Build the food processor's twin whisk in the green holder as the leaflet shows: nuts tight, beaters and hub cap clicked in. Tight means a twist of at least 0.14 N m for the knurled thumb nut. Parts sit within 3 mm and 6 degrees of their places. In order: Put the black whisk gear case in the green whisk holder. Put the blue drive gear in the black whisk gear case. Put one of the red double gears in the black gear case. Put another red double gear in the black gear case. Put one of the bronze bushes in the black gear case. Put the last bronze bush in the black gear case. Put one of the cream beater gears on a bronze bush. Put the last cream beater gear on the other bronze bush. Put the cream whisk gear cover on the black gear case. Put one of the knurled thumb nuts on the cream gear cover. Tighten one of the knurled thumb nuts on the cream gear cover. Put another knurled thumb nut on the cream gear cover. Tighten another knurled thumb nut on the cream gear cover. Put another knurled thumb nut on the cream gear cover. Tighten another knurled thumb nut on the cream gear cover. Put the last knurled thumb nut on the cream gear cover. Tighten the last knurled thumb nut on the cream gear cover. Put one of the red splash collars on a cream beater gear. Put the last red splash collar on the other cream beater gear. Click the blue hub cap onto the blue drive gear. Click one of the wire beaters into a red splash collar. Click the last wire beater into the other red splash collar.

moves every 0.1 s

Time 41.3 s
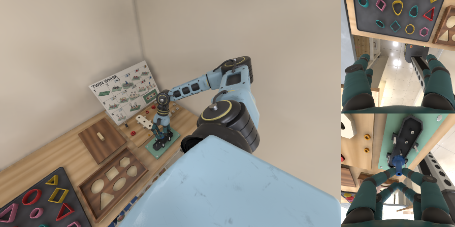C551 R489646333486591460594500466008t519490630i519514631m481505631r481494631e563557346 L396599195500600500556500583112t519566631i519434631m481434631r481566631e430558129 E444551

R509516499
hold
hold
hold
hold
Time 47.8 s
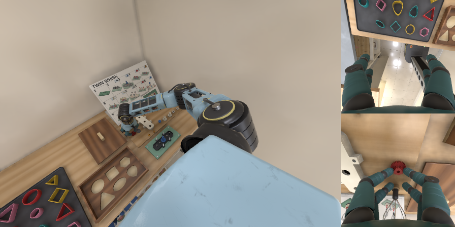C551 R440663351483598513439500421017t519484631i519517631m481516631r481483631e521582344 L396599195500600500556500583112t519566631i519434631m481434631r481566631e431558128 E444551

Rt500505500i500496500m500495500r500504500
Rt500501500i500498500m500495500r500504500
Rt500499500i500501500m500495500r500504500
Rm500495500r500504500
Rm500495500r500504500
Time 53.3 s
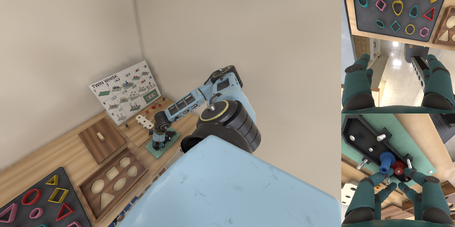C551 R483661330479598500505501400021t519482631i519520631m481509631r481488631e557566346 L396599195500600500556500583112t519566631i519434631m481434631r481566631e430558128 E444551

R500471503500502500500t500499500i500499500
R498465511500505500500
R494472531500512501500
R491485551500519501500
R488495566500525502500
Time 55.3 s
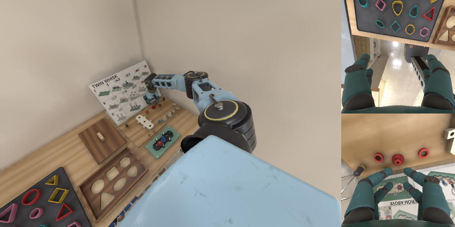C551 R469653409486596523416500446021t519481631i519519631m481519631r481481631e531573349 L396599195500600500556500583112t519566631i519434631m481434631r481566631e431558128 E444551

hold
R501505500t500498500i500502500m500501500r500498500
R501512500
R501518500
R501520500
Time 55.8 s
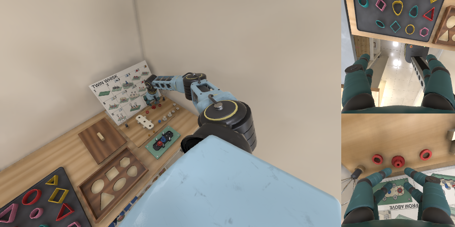C551 R469656409486596523416500446025t519480631i519520631m481520631r481480631e529574348 L396599195500600500556500583112t519566631i519434631m481434631r481566631e430558128 E444551

R501517499
R501513499501500500500
hold
hold
hold
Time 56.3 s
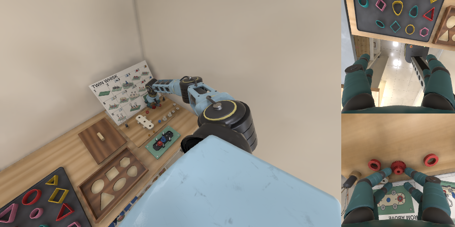C551 R469662409486596524416501446025t519479631i519521631m481520631r481479631e526577347 L396599195500600500556500583112t519566631i519434631m481434631r481566631e430558128 E444551

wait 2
Rt500505500i500495500m500494500r500505500
hold
Rt500505500i500495500m500494500r500505500
Rt500505500i500495500m500494500r500505500
Rt500505500i500495500m500494500r500505500
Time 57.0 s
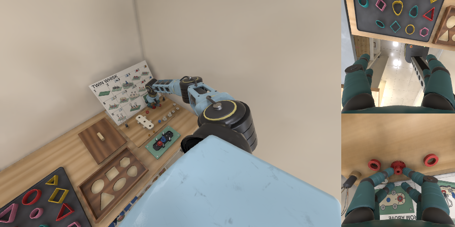C551 R469662409486596524416501446015t519485631i519516631m481513631r481485631e526577347 L396599195500600500556500583112t519566631i519434631m481434631r481566631e430558128 E444551

Rt500499500i500499500m500494500r500505500
Rm500494500r500505500
Rm500494500r500505500
Rr500505500
Rt500501499i500498499m500498499r500502499
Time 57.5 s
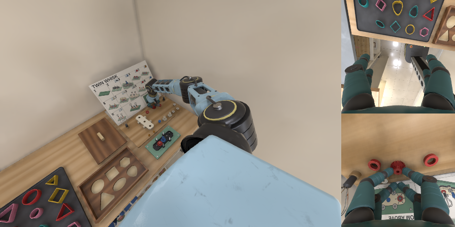C551 R469662409486596524416501446016t519484631i519515631m481506632r481491632e526577347 L396599195500600500556500583112t519566631i519434631m481434631r481566631e430558128 E444551

Rt500508497i500488495m500490494r500510495
Rt500513495i500481491m500482489r500518490
Rt500515494i500478489m500479487r500521488
Ri500477489
Rm500479488r500521488
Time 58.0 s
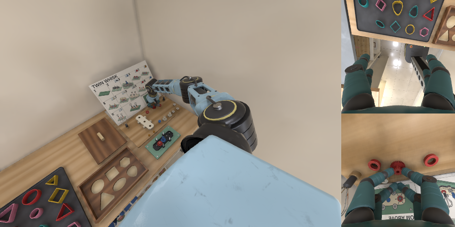C551 R469662409486596524416501446012t519485630i519514631m481504630r481493630e526577347 L396599195500600500556500583112t519566631i519434631m481434631r481566631e430558128 E444551

Rt500515494
Rt500516493i500476488m500478487
Rr500522487
Ri500475488m500478486
Ri500475487m500477486r500523486
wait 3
R501492499
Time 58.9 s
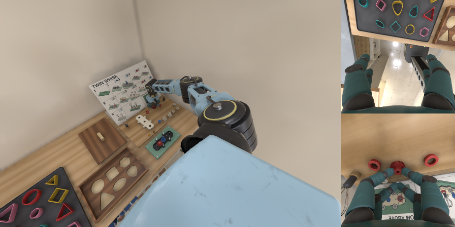C551 R469662409486596524416501446012t518485630i519514631m481504630r481493630e526577347 L396599195500600500556500583112t519566631i519434631m481434631r481566631e430558128 E444551

R501484498500499501500
R501477497500496501500
R502475494500490500500
R502475490500479500500
R503478486500468500500
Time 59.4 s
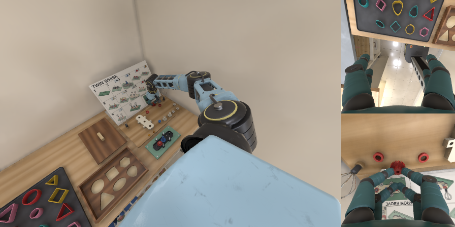C551 R469654408483596523422501437012t518485630i519514631m481504630r481493630e533573349 L396599195500600500556500583112t519566631i519434631m481434631r481566631e430558128 E444551

R505482480500460500500
R507486475499455500500
R508490470499453500500
R510494468499453500500
R511497467500453500500
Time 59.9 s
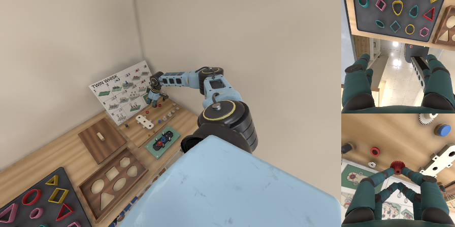C551 R472648396473596506482501402012t518485630i519514631m481503630r481493630e544568349 L396599195500600500556500583112t519566631i519434631m481434631r481566631e430558128 E444551

R511499467500453500500
R512500467499452500500
R513500467499452500500
R514500467499452500500
R515500468499452500500
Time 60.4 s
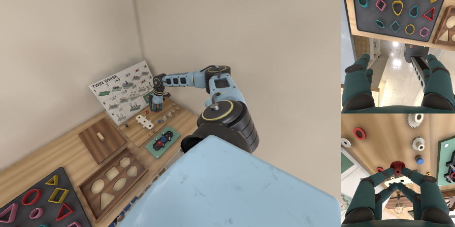C551 R477648381475596487551502414012t518485630i519514631m481503630r481493630e549566349 L396599195500600500556500583112t519566631i519434631m481434631r481566631e430558128 E444551

R515500468499452500500
R516500469499453500500
R517500469500453499500
R517500470500453499500
R517500471500452499500
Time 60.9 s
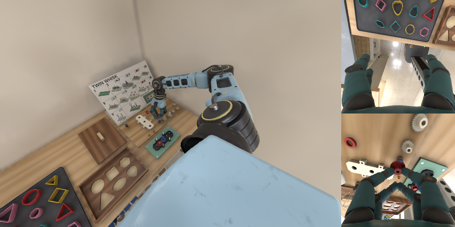C551 R484648368490596475595501468012t518485630i519514631m481503630r481493630e552565348 L396599195500600500556500583112t519566631i519434631m481434631r481566631e430558128 E444551

R517500472499453500500e500496501
R517500472499453500500
R517499473499453500500
R517500474500453499500
R517500475500453499500
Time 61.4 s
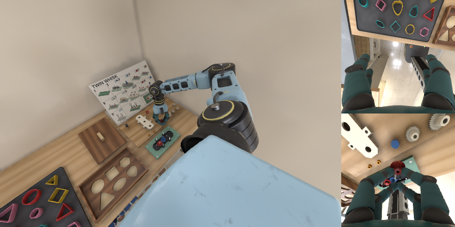C551 R491648356509596475592501538012t518485630i519514631m481503630r481493630e553564348 L396599195500600500556500583112t519566631i519434631m481434631r481566631e430558128 E444551

R517500476500453499500
R516500476500453500500
R515499477499454500500
R515500477500454499500
R514502479500454499500
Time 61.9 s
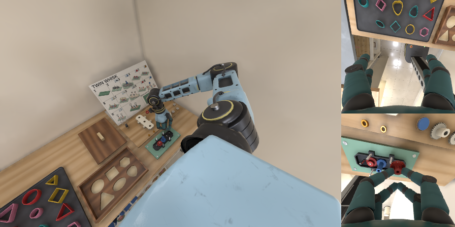C551 R498648347524596487545500589012t518485630i519514631m481503630r481493630e555563348 L396599195500600500556500583112t519566631i519434631m481434631r481566631e430558128 E444551

R513505480500455499500
R510509485500460500500
R506512490499468500500
R504516494499480500500
R502518497499490500500
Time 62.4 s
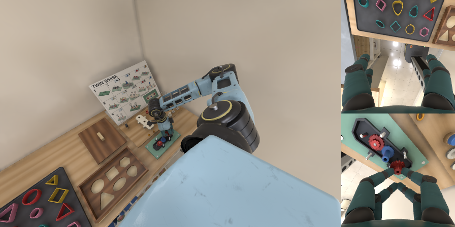C551 R501653342527596500497501600012t518485630i519514631m481503630r481493630e555565348 L396599195500600500556500583112t519566631i519434631m481434631r481566631e430558129 E444551

R502514498
hold
hold
hold
R500500500501500500500
R500500500
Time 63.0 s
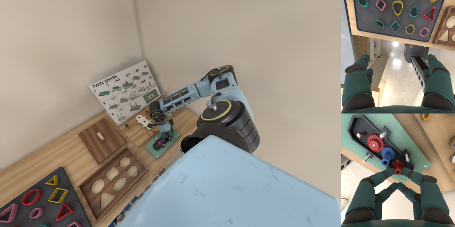C551 R502656342527596500495501600012t518485630i519514631m481503630r481493630e554566348 L396599195500600500556500583112t519566631i519434631m481434631r481566631e430558128 E444551

hold
hold
R501500499
R500502499
R500503499
R500504500
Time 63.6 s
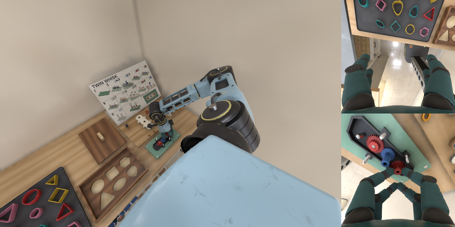C551 R501656342527596501495500600012t518485630i519514631m481503630r481493630e553567348 L396599195500600500556500583112t519566631i519434631m481434631r481566631e430558128 E444551

R501504500
R501505500
R501507500
R501510500
R501510500
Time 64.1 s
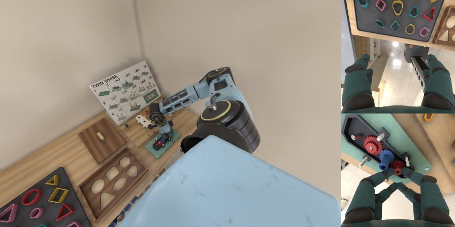C551 R501659342528596501495500600012t518485630i519514631m481503630r481493630e552568348 L396599195500600500556500583112t519566631i519434631m481434631r481566631e430558129 E444551

R501508499
R500505499
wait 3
Rm500478486r500522487
Rt500512495i500482491m500486491r500515491
Rt500503499i500494498m500502498r500500498
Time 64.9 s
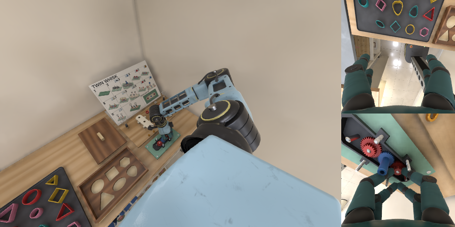C551 R501661342528596501495500600012t518485630i519514631m481504630r481493630e552569347 L396599195500600500556500583112t519566631i519434631m481434631r481566631e430558128 E444551

R501499500t500497500i500504500m500513500r500490500
R501495500t500496500i500505500m500514501r500489501
R501489500t500496501i500505501
R501482499t500498501i500503500r500495501
R501477499i500501500
